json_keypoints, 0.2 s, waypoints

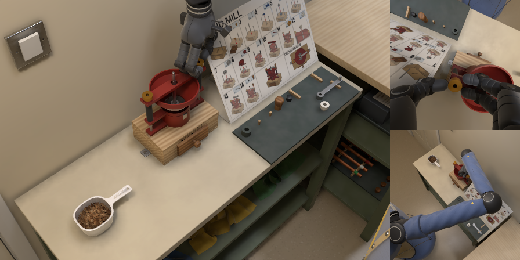R 746 -280 216, 0 0 -100, -6 100 0, 27, tips 0 -25 158, 15 24 160, -15 24 160. Base. Camera 243 515 1095, 34 -53 -78, -84 -55 0
{"arm": {"points": [746.2, -279.4, 336.4, 747.2, -302.9, 216.4, 744.4, -256.2, 216.4], "thumb": [0.0, -25.5, 158.4], "index": [15.2, 23.9, 160.3], "middle": [-15.2, 23.7, 159.9]}, "base": [0.0, 0.0, 0.000]}

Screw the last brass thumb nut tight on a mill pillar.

{"arm": {"points": [745.8, -279.2, 336.7, 746.5, -298.6, 216.9, 745.1, -261.4, 216.6], "thumb": [0.0, -22.0, 158.5], "index": [15.2, 17.6, 160.3], "middle": [-15.2, 18.7, 159.9]}}
